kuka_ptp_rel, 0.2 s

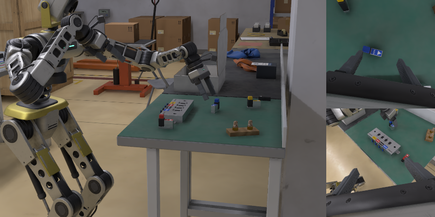R joints 68 43 -36 134 -94 84 12, 361 -58 1064, 35 66 -67, 92 -37 12, 110. L joints 62 33 -46 75 -135 84 28, 634 260 880, 47 1 -88, 2 -100 0, 82. Torso joints 337. Base. Camera 1277 -1478 1340, -43 86 -27, 90 44 -1

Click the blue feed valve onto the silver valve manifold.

L: PTP_REL {A1 0.20, A2 1.24, A3 0.64, A4 -1.93, A5 1.79, A6 -1.54, A7 -4.10}
